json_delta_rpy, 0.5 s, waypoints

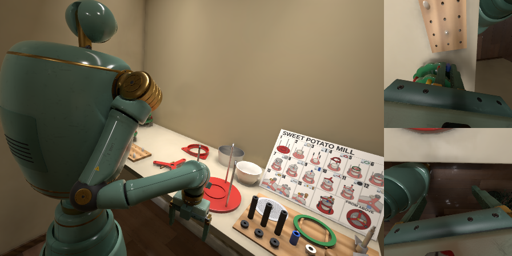R 60 -450 -1, 0 0 -100, 0 -100 0, 110. L 391 150 109, 1 -1 -100, -81 58 -1, 12. Base. Camera -387 -610 508, 87 37 -32, 42 -90 11

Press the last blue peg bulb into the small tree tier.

{"left": {"position": {"x": -10.9, "y": 60.8, "z": 50.8}, "rotation": {"roll": 0.2, "pitch": 0.2, "yaw": -32.6}, "grip": 0.00}, "base": {"forward": 0.0, "left": -0.1, "turn_left": 0.0}}
